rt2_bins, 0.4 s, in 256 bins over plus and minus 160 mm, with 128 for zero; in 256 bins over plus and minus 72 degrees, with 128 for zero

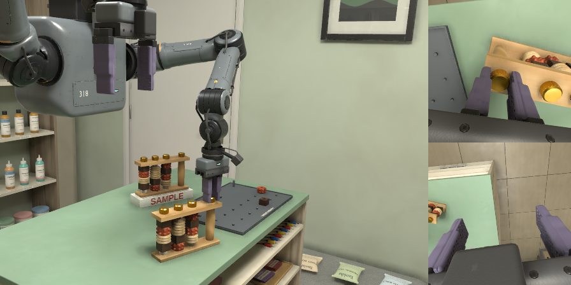R 511 -428 515, 0 0 -100, 0 -100 0, 94. L 422 99 150, 0 0 -100, -37 -93 0, 25. Base. Camera 926 -977 563, -41 89 -20, 90 43 4

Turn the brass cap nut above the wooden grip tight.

0 128 128 128 128 128 128 0 128 129 128 128 128 45 255 128 128 128
